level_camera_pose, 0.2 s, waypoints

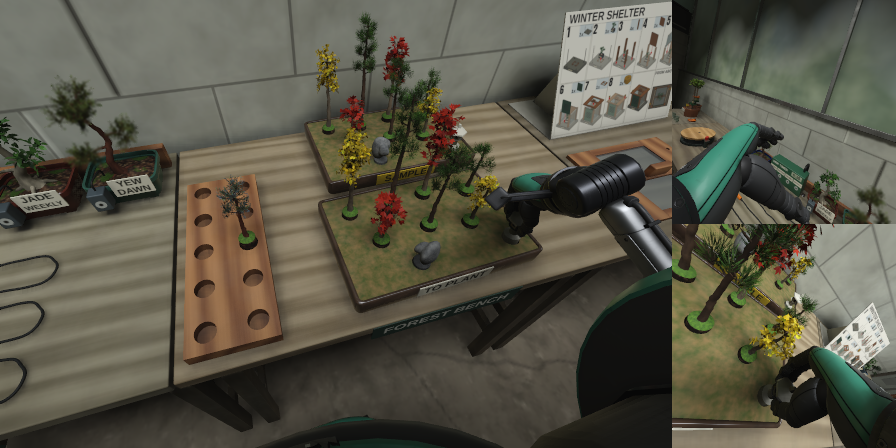R 344 450 374, 22 97 -1, 4 0 100, 20, tips 15 27 125, 24 63 126, 6 62 125, -10 43 56, -22 41 51. L -553 124 27, 1 43 90, 90 40 -20, 96, tips 15 12 123, 21 -106 124, 4 -106 125, -13 -107 122, -28 -104 102. Base. Head -17 48. Camera 1382, 1 78 63, 100 -1 0
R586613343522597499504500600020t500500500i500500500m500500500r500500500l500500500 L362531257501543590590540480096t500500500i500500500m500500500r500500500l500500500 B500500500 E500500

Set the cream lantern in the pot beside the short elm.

R586614343522597499504500600006t501511498i499493498m500496498r500500499l501499501
